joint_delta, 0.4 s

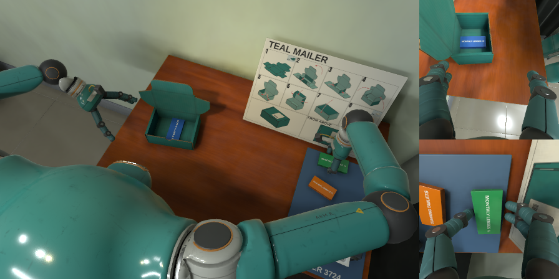R joints 73 78 -75 75 90 -68 14, 508 -498 774, -1 -8 -100, 100 1 -1, 56, tips 0 -37 145, 12 36 147, -12 36 147. L joints 33 80 -28 119 114 -55 30, 381 200 865, 2 -71 -70, -100 -3 1, 126, tips 0 78 144, 12 -77 145, -12 -76 145. Torso joints 442. Base. Camera 22 -250 1644, 43 17 -89, 34 -94 -1

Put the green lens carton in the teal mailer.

R500502500503499501502485t500507500i500492500m500492500 Lt500500500i500499499m500500500
